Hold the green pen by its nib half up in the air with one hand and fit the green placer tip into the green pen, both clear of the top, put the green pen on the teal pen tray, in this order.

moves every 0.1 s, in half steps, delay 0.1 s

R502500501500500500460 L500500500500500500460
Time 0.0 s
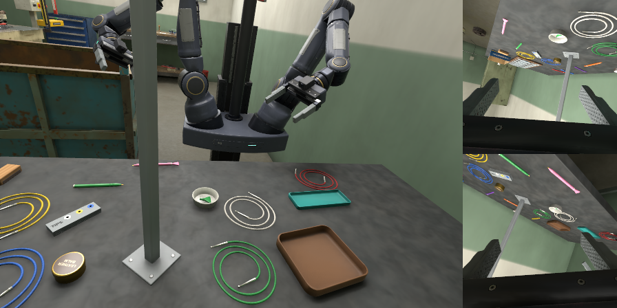C528 R420548449548551429557543570110e456475502 L544552422425549455558515420110e598479511

R503506490501500505460 L492506493500502496460
R506516474504498516460 L481516482501504487460
R511530451510494527500 L467530469503506476500
R514542434514492536460 L456540457505508468460
R516548426517492542461 L448546451507510465460
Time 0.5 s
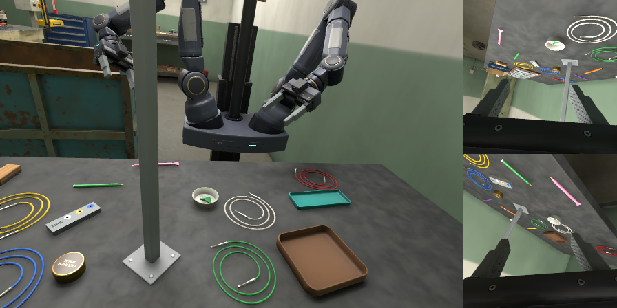C528 R422553441543561433549547574076e458475503 L538557417430559459556509418074e598479505

R517548424518490543500 L446546449507510465461
R516548426519488542500 L448546451507512465500
R513548427521488543500 L448546451507512465500
R512544428520488540500 L451544453507512465500
R514542429520486537500 L454542456509514466500
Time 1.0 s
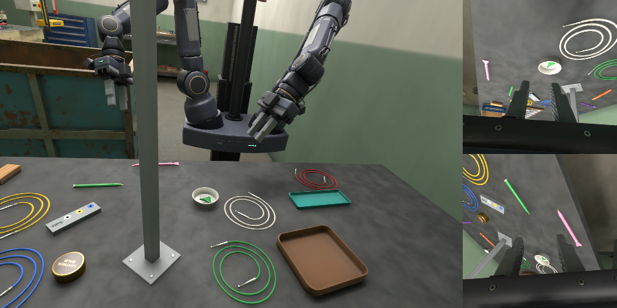C528 R426566423523582448524547585044e454475504 L525568404448580470549499413028e583480482

R514540434520486533500 L456540457509514468500
R513536438521486531500 L458538461507512472500
R513534443519486530500 L461536463508512475500
R514538436521484531500 L457538458510514471500
R513542431526484531500 L455542455511516469500
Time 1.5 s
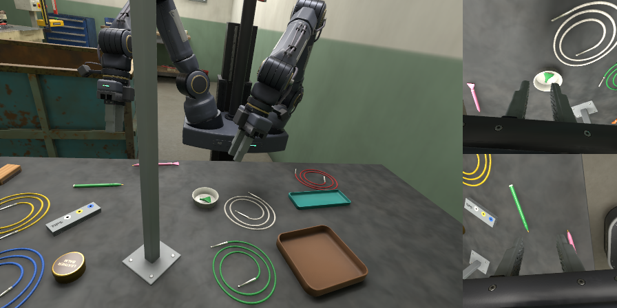C528 R429577405502594467499533594044e435482492 L513579392470594482536494407028e560488466

R513544427529482533500 L451546453514516469500
R513542431528482531500 L455544455515516471500
R513536443526484527500 L460536462513514475500
R508528458521488519500 L471528471510510480500
R505512480510494511500 L485514486503506490500
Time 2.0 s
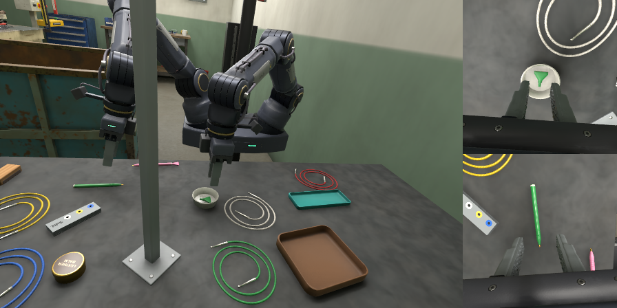C528 R433589385478597491477504597044e425498461 L500592379497600499520500402028e537512449

R503502495502498504500
hold
hold
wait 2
L503496502500500500500
R502496504
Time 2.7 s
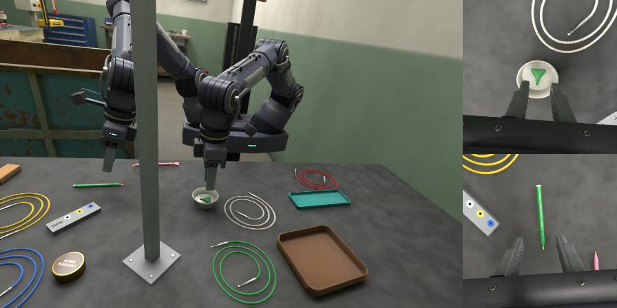C528 R433590383475597494476500597044e426501455 L499593378500600500518500402028e534518446

hold
R501496503 L502498504
hold
hold
R496510502500500500482 L501510503
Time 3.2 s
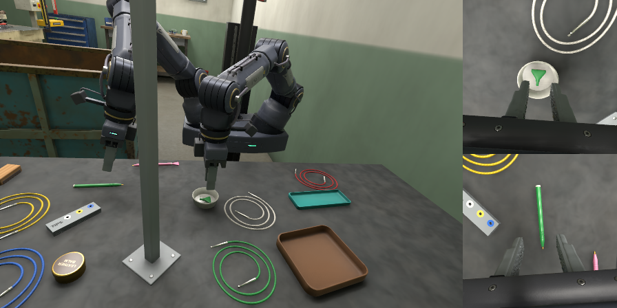C528 R433590383475597494476500597044e426501456 L499593378500600500518500402028e534518446

R492524502 L500522504
R487540502 L501536505
R486548501 L501542505500502500500
R488552500 L501542505
R493546500 L501532503
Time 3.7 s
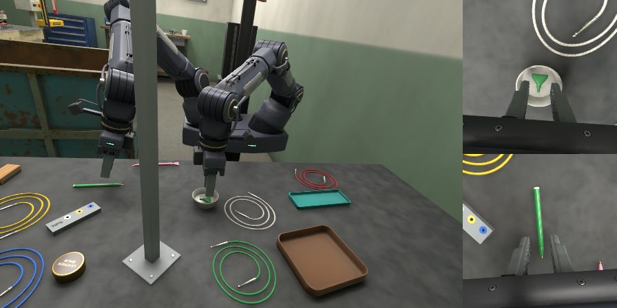C528 R431598383475597494476500597026e425504453 L499600378500600500518500402028e533520446

R498534503 L501524503
R501524503 L501520503
R501512503500502500500 L501514503
R502506501 L502508501
hold
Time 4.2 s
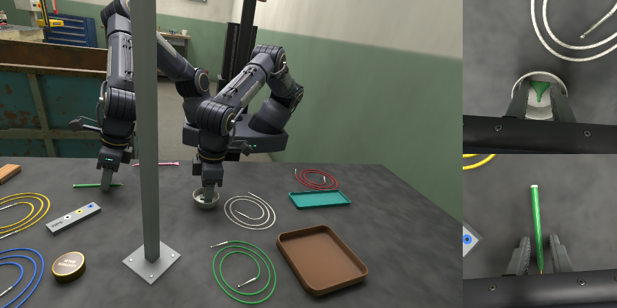C528 R429607383475597494476500597026e424508450 L499607378500600500518500402028e532522445

hold
R502502501500500500474 L502506501500500500472
hold
hold
hold
hold
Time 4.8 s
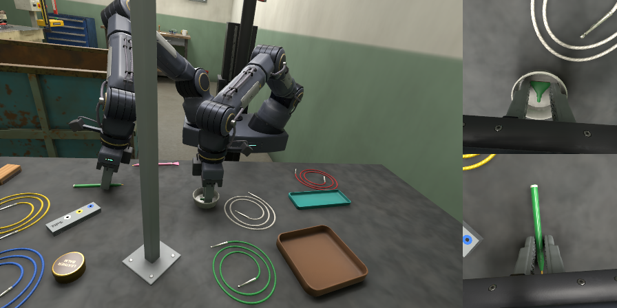C528 R429607383475597494476500597008e424508450 L499607378500600500518500402025e532523445

hold
R501494503 L502498504
R501482503 L502486504
R507464504500496500500 L503470502499504502500
R516450505499488497500 L504456500495510504500
R533446508501476494500 L506454501492522509500
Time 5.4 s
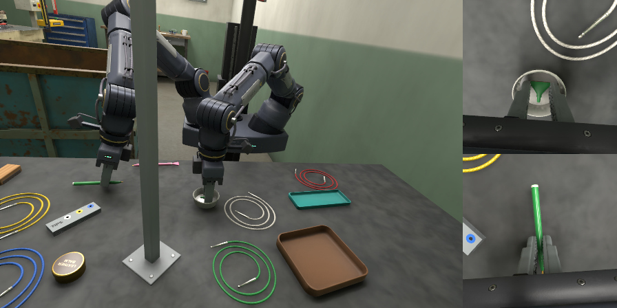C528 R430604383475597494475500597008e425506451 L499604378500600500517500401025e533521445

R553448513503462488500 L508458498486534515500
R570454516501452487500e493482531 L514464497483542518500
R578460518499450486500 L516466496478546517500
R579468519498450485500 L521468496477546515500
R581472520495448485500 L524470495476544513500
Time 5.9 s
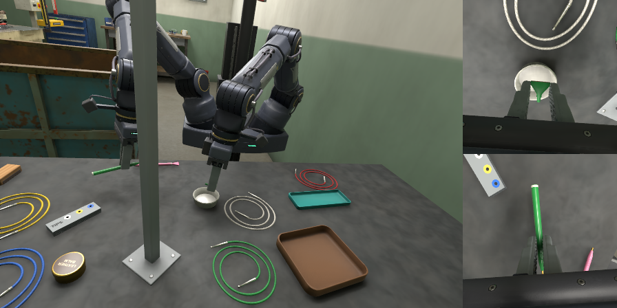C528 R444591386488599488443503582008e424500459 L501594377485598489486487402025e543508449

R581476520494450487500 L524474495474544512500
R586480521493450489500e494498510 L526476495472544511500
R586484521490448489500 L529480494472544511500
R586486521488448488500 L531482495469542509500
R587486522487450490500 L533484496467540508500
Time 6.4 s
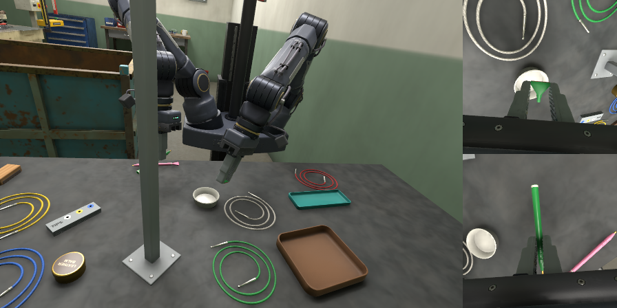C528 R464586391505598481415514551008e424497464 L507588376469592476454464419025e561499452

R587488522485450491500 L533484496465540507500
R587490522483450490500e492512490 L534486494465540505500
R583492521482452492500e490516485 L531490495465538505500
R583494521479454492500e495516481 L531492495463534504500
R586494521479454492500 L531492495464530502500
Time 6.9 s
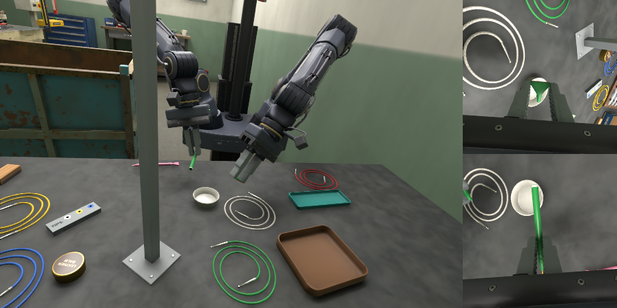C528 R489583396526593474404527499008e423499463 L516584374451579463431438461025e583499453

R573496518481460493500 L524494498471524502500
R552496515486472496500 L513498501486514501500
R527498509492486498500 L503498502496506500500
R510498503496494500500
R502498501498498499500
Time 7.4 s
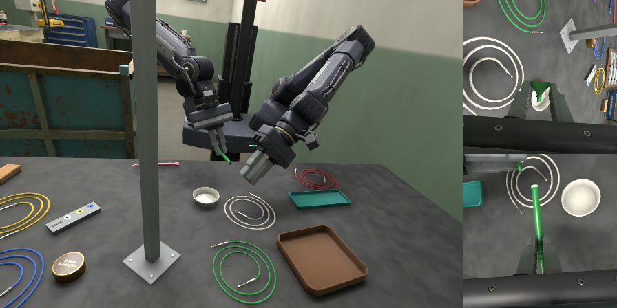C528 R506582400539587471410528466008e423501459 L521583373443570457427432487025e596503453

R499498502
hold
L496496502
L489490503
L482484508502500501500
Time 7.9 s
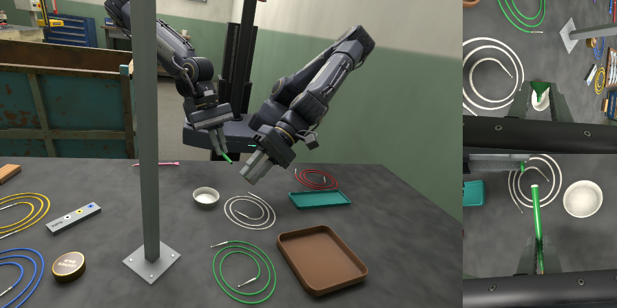C528 R506582400539587470411528465008e423501459 L521583373443570457427432487025e596503453

L472480511503500502500
L470480515503500502500
L474484520
L484490519502500501500
L491494511
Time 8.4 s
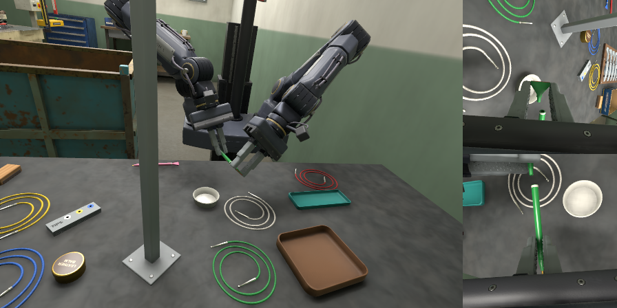C528 R506582400539587470411528465008e423501459 L515579375442570459428432486025e592500454

L499500506
hold
L501498503
hold
hold
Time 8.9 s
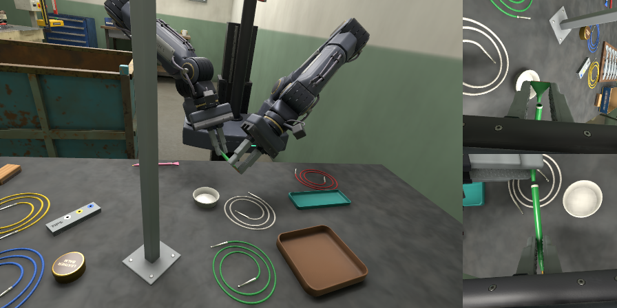C528 R506582400539587470411528465008e423501459 L513578377442570459428432485025e591499454

L499500502
L498500503
L498500508
L497500510
L497498510
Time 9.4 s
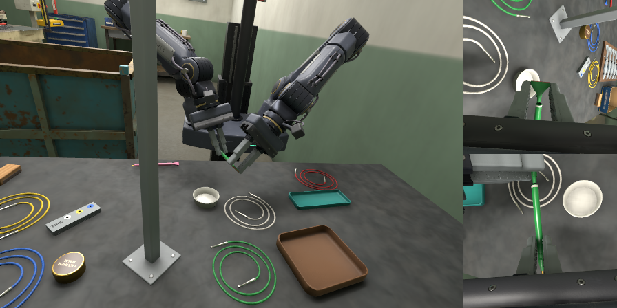C528 R506582400539587470411528465008e423501459 L513579378442570459428432485025e591499455

L498498508
L499500506
L499500506
R502498501
hold
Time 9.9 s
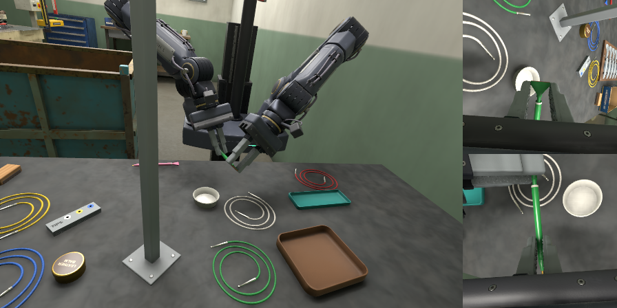C528 R505582400539587471411528465008e423501459 L512579379442570459428432485025e590499455

hold
L499500506
L498500511
L496500514
L495502516503502499500
L494502518
L495502516
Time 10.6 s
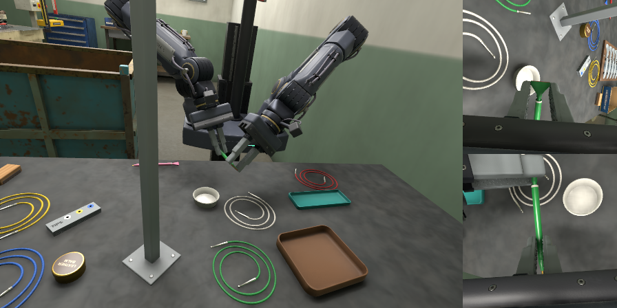C528 R505582401539587471411528465008e423501459 L512579380442570458428432485025e590498456

hold
hold
L500498504
L500498500
L501498498
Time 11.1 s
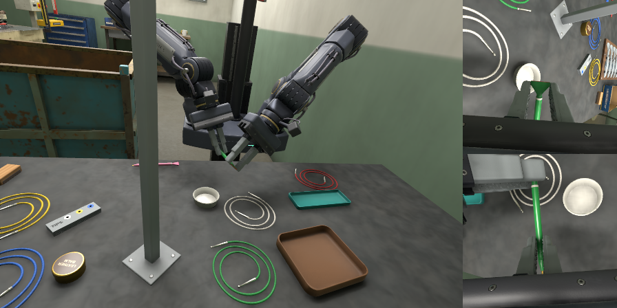C528 R505582401539587471411528465008e423501459 L512579381442570459428432485025e590498456

L502498497
L502498497
hold
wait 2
L502498501498500499519
hold
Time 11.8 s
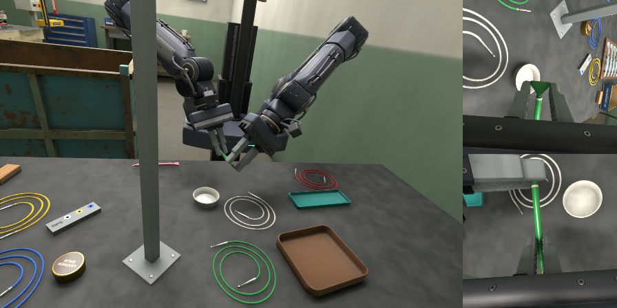C528 R506582400539587470411528465008e423501459 L512579380442571460428432485025e590498455

hold
hold
hold
hold
hold
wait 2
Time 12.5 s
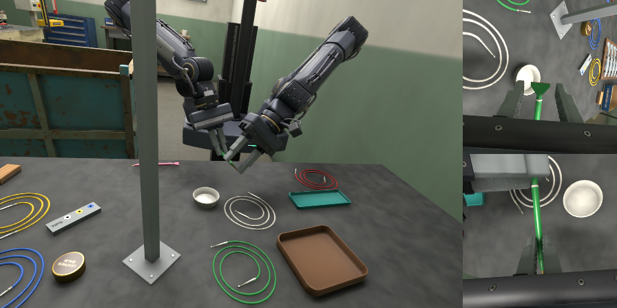C528 R506582400539587470411528465008e423501459 L512579380442571460428432486044e590498455

hold
L504496498499500502526
L511490493
R503498502499498502500 L530482485501498498500
R509498501499496502500 L554472479502496492500
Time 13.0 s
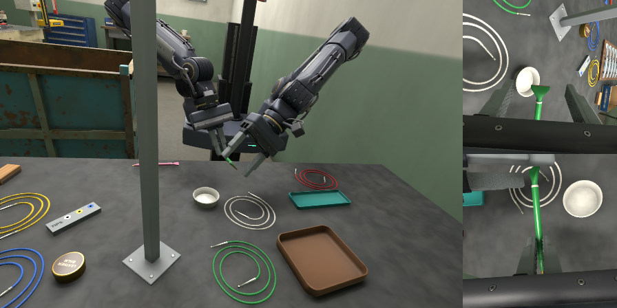C528 R506582400539587470411528465008e423501459 L514578378442570460428432486070e591499455

R527500497499486506500 L581468478501494487500
R554500495496470511500 L600470485502494485500
R575500491494456515500 L614474488503492483500
R585502490494452515500e548544419 L615476494501492482500
R585502490492450514500e553548422 L613478497501492482500
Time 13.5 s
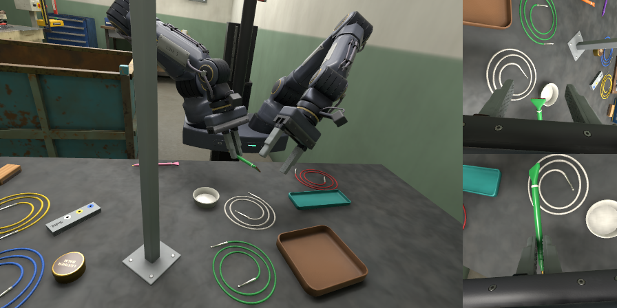C528 R518582398538590478421519442008e428505449 L538570373454578458421442480070e596494463

R585502490493448512500 L617480499501490482500
R585504490493450512500 L616480501503490483500
R585506490494450510500 L616480501504492481500
R585506490492448509500 L615480503502492480500
R583508489493448508500 L615480503502492480500
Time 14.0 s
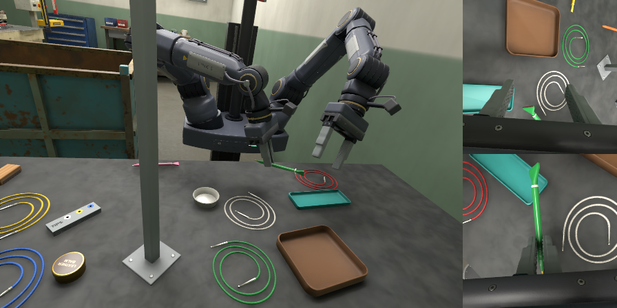C528 R541584395536593490455508411008e446517430 L569565373470585457415456472070e601491471

R585510490494448506500e587552459 L615480503501492482500
R585512490495448504500e590554465 L612482504503492483500
R585514490493448503500e594550475 L591486503502492485500
R581518490493448500500 L552492503501496491500
R572520492495452501500 L524494503500498496500
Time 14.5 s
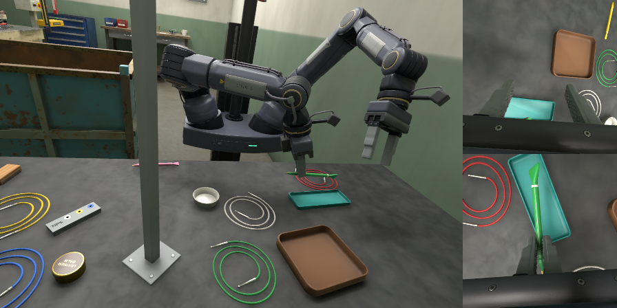C528 R562587392533594502497503400008e470530421 L596561374485589457411469466070e604490476

R555518493496462500500 L508496502
R535512495497476498500
R513504498498490499500
R502498501
hold
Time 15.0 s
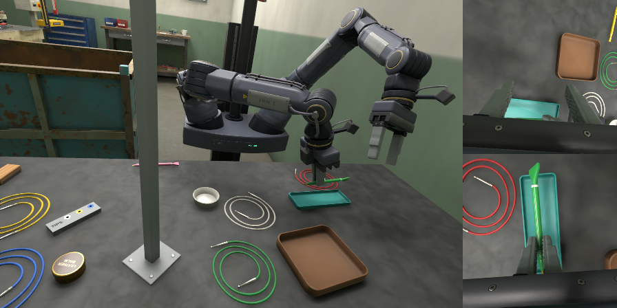C528 R575591391531595509526500404008e486537420 L599561374487589457411471465070e604490476

hold
hold
R496498502
R495498501 L495498501
hold
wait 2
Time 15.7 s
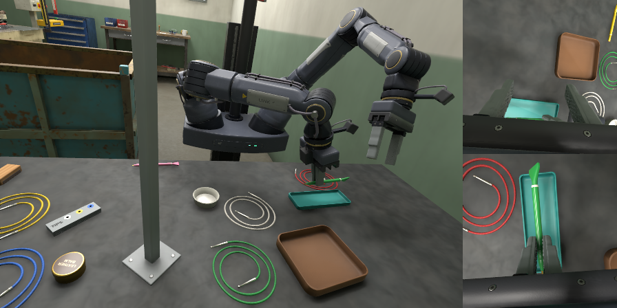C528 R575591390531595508526500403008e486537420 L598561374487589457411471465070e604490476

R498512503
R497528505
R497542505
R498548503
R498542503e497530493
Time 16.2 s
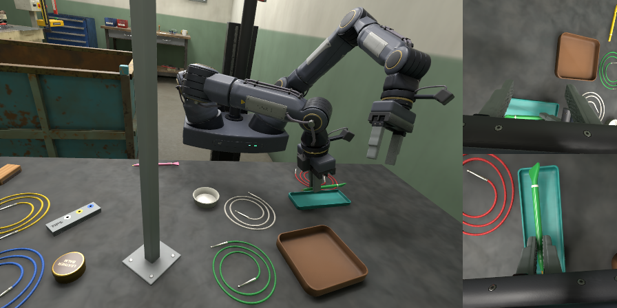C528 R575598391531595508526500403008e485539419 L598561374487589457411471465070e604490476

R498530503e499526495
R497520501e499514497
R497512501
hold
R499500502
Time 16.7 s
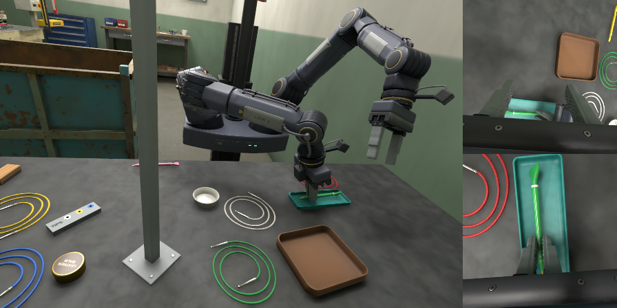C528 R575605391531595508526500403008e485544418 L598561374487589457411470465070e604490476

hold
hold
R499498502500500500518
hold
hold
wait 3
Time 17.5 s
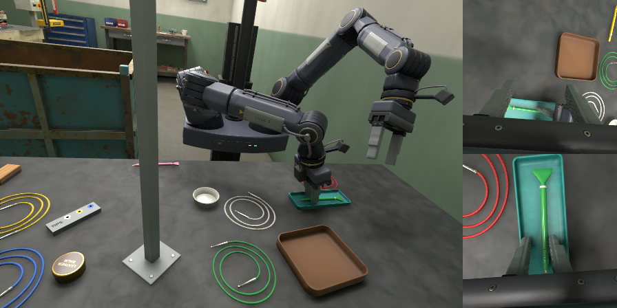C528 R575605391531595509526500403026e485544418 L598561374487589457411470465070e604490476

R497492501
R497482501
R497462501500500500540
R496442502500500500540
R495422501500500500540
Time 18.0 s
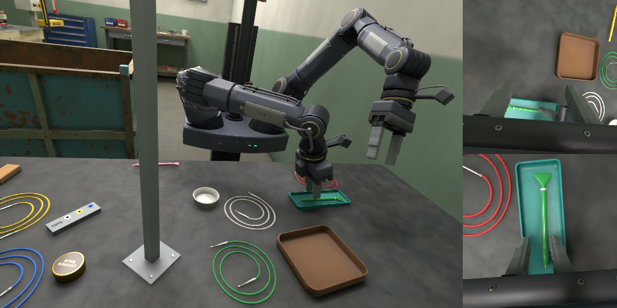C528 R575601391531595509526500403026e485542419 L598561374487589457411470465070e604490476

R491410499500500500540
R488406500500500500527e500464512
R487416499e498472511
R489442498
R496470500
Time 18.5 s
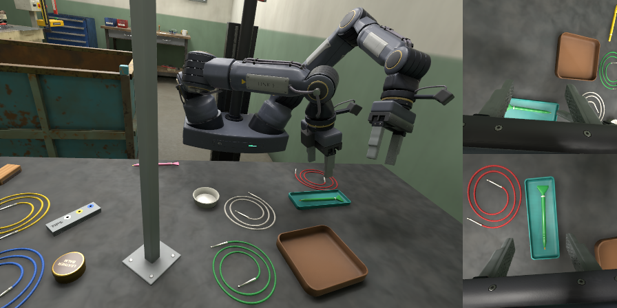C528 R572577390531595508526500403069e485532421 L598561374487589457411471465070e604490476

hold
hold
hold
hold
hold
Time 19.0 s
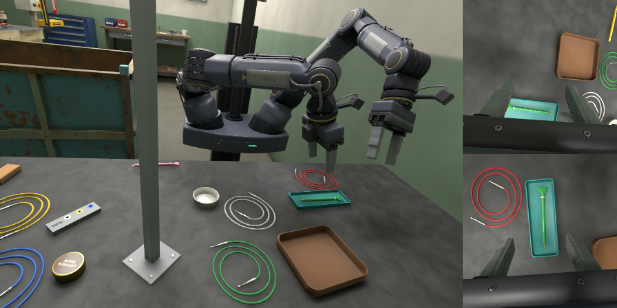C528 R572576390531595509526500403069e485530422 L598561374487589457411470465070e604490476

hold
hold
hold
hold
hold
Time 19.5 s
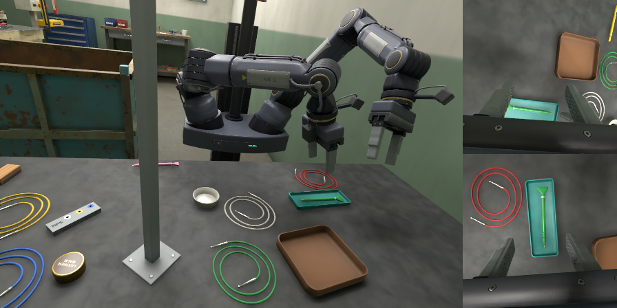C528 R572576390531595509526500403069e485530422 L598561374487589457411470465070e604490476

done
